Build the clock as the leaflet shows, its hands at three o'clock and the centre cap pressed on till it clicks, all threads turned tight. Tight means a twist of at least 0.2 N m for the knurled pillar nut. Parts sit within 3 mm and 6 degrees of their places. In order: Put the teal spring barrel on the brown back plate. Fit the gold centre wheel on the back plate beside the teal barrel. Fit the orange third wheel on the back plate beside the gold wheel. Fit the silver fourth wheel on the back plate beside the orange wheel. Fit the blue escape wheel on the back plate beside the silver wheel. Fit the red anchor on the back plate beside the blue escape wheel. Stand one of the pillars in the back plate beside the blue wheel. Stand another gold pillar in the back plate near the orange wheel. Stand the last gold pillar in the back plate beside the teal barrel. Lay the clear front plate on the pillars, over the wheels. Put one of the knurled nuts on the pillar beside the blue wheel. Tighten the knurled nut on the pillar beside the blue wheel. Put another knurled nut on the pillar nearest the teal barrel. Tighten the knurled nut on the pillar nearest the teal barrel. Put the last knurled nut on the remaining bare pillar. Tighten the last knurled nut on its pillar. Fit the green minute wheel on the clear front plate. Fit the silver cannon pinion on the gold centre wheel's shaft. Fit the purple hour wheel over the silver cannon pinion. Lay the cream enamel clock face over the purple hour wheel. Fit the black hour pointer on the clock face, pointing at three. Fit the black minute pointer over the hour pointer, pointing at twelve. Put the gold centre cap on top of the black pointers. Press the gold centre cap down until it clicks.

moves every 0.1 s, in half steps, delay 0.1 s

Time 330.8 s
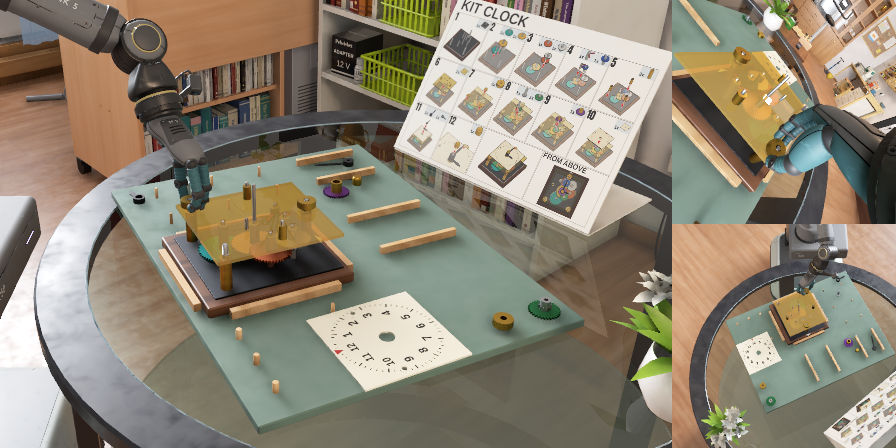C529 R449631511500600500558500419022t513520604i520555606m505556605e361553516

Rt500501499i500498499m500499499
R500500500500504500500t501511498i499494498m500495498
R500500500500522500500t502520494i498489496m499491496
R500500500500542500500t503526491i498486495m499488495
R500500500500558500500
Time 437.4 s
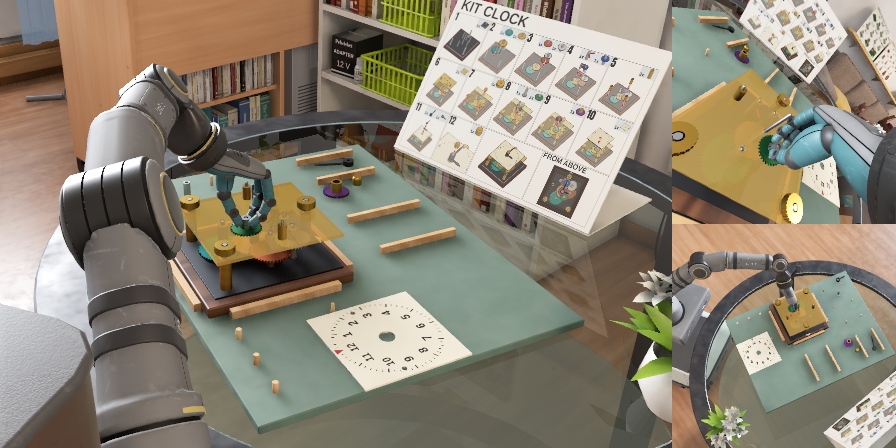C529 R470631497501600502593498536007t513528605i521549606m505548605e454581406

Rt500499500i500502500m500502500
Rt500498500i500503500m500503500
Rt500497500i500503500m500504500
Rt500492500i500508500m500510500
Ri500508500
Rt500494500m500507500
hold
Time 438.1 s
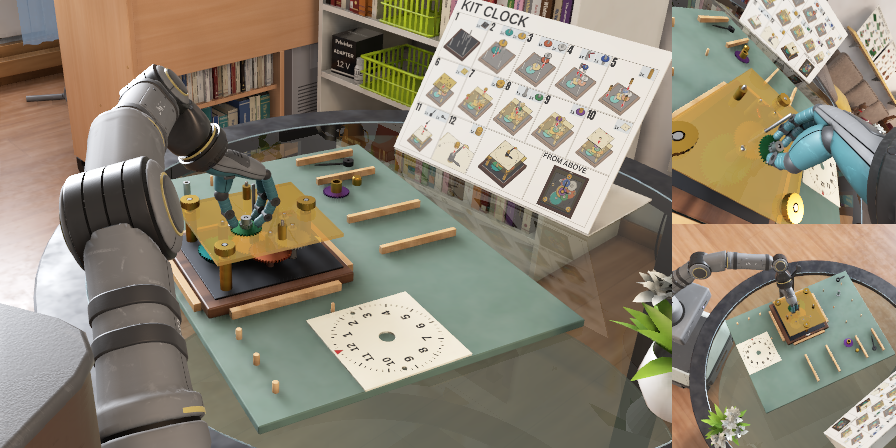C529 R470631497501600502593498536022t513522605i521556605m505557605e454581406

Ri499501500
hold
R502488500
R502470500
R502446500
R502426500
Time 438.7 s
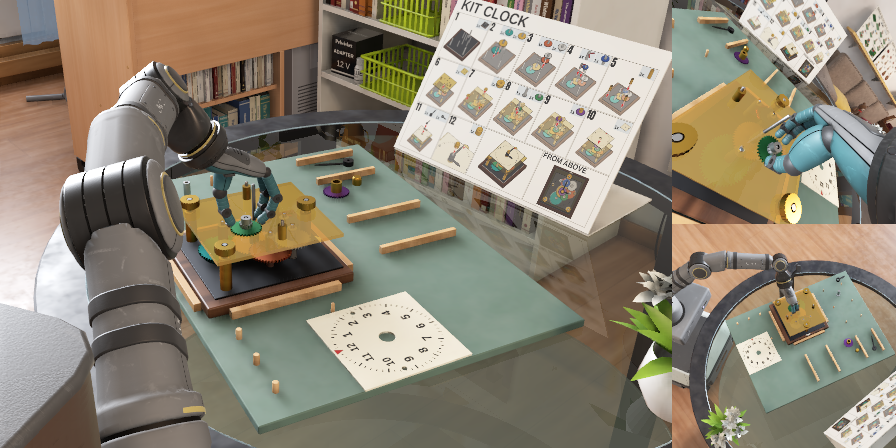C529 R470629497501600502593498536028t513519605i520559605m505560605e454581406

R502422498
R500430498
R500452498
R502474500
hold
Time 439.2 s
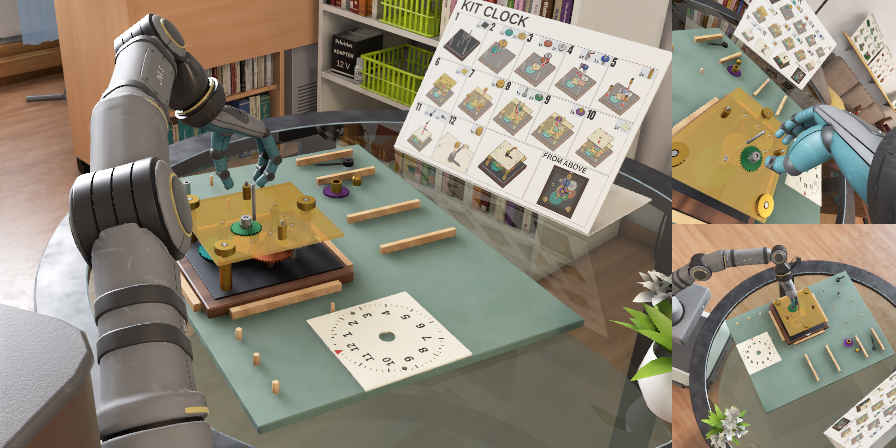C529 R470615497501600502593498536028t513519605i520559605m505560605e456581407

hold
hold
hold
B500502498
B500507495
B500513491
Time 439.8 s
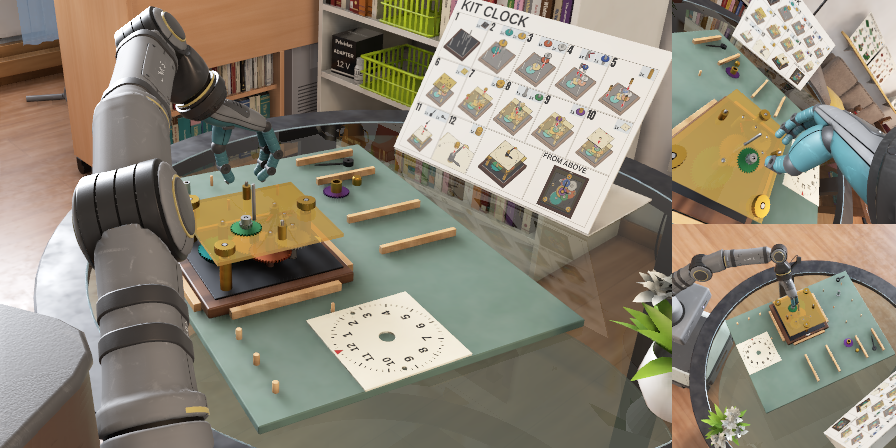C529 R470614497501600502593498536028t513519605i520559605m505560605e455582408

B500519487
B500524482
B501530478
B501535474
B501540471
